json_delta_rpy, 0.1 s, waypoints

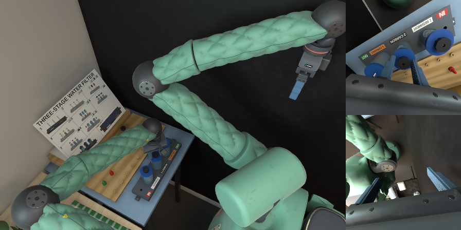R 102 -365 1523, 0 0 -100, 0 -100 0, 110. L 543 -168 1014, 0 0 -100, 61 79 0, 38. Base. Camera 133 316 2059, 34 -54 -77, -86 -51 -2

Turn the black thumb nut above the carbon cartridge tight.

{"right": {"position": {"x": -0.1, "y": -0.2, "z": 0.0}, "rotation": {"roll": -0.1, "pitch": 0.0, "yaw": 0.0}}, "left": {"position": {"x": -0.3, "y": 0.5, "z": 0.5}, "rotation": {"roll": 0.1, "pitch": 0.0, "yaw": 27.5}}, "base": {"forward": 0.0, "left": 0.2, "turn_left": 0.0}}
